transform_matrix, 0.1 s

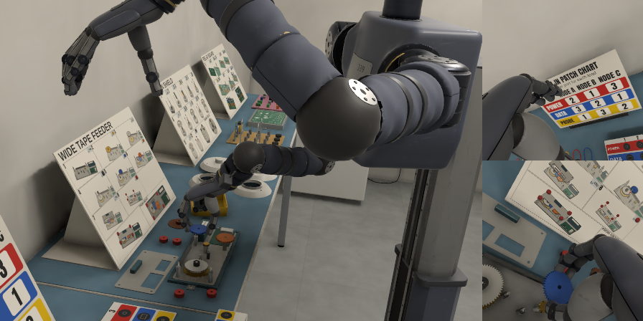R 407 -138 74, 1 0 -100, 92 -40 1, 35, tips 15 21 124, 24 71 125, 6 71 125, -9 41 58, -21 41 53. L 560 253 503, 0 0 -100, -100 0 0, 96, tips 15 12 123, 21 -106 124, 4 -106 125, -13 -107 122, -28 -104 102. Base. Camera 475 1068 699, -12 -93 -35, -99 10 7
right matrix: 0.399 0.917 0.005 0.407 0.917 -0.399 -0.001 -0.138 0.001 0.005 -1.000 0.074; gripper: 0.035; thumb: 0.015 0.021 0.124; index: 0.024 0.071 0.125; middle: 0.006 0.071 0.125; ring: -0.009 0.041 0.058; little: -0.021 0.041 0.053
left matrix: 0.000 -1.000 -0.001 0.560 -1.000 0.000 0.001 0.253 -0.001 0.001 -1.000 0.503; gripper: 0.096; thumb: 0.015 0.012 0.123; index: 0.021 -0.106 0.124; middle: 0.004 -0.106 0.125; ring: -0.013 -0.107 0.122; little: -0.028 -0.104 0.102
base: 0.000 0.000 0.000

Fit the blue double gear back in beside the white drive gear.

right matrix: 0.422 0.906 0.005 0.403 0.906 -0.422 -0.001 -0.097 0.001 0.005 -1.000 0.068; gripper: 0.021; thumb: 0.015 0.035 0.121; index: 0.023 0.064 0.123; middle: 0.006 0.064 0.123; ring: -0.010 0.041 0.056; little: -0.021 0.041 0.051
left matrix: 0.000 -1.000 0.002 0.560 -1.000 0.000 0.000 0.254 0.000 -0.002 -1.000 0.503
